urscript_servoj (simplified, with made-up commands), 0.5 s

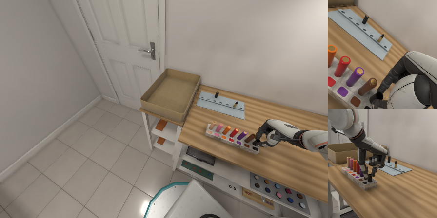R joints 4 -10 128 26 38 -66, 530 54 70, 1 1 -100, 89 45 1, 5, tips 22 47 177, 23 84 178, 9 64 90, -14 61 80, -31 59 72. Torso joints 347. Base. Camera -5 213 611, 46 48 -75, 72 -70 0
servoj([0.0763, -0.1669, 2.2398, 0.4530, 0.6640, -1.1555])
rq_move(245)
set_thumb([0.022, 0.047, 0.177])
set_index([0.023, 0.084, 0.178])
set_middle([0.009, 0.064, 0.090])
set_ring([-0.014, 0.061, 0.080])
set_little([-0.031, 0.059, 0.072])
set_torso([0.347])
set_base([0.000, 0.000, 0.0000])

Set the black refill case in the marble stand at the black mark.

servoj([0.0763, -0.1515, 2.2568, 0.4921, 0.6331, -1.1844])
rq_move(255)
set_thumb([0.024, 0.060, 0.173])
set_index([0.024, 0.073, 0.174])
set_middle([0.009, 0.063, 0.090])
set_ring([-0.015, 0.060, 0.080])
set_little([-0.030, 0.059, 0.073])
set_base([0.000, 0.000, -0.0001])
